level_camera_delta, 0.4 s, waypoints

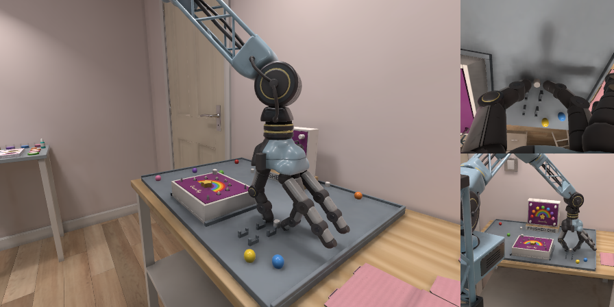R 101 241 438, 2 100 -3, 69 -3 -73, 22, tips 0 -24 176, 30 124 157, 0 22 178, -30 125 157. Camera 280, 0 22 98, 100 1 0

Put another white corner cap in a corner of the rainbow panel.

R500501500500499500492t500504500i500499500m500496500r500501500
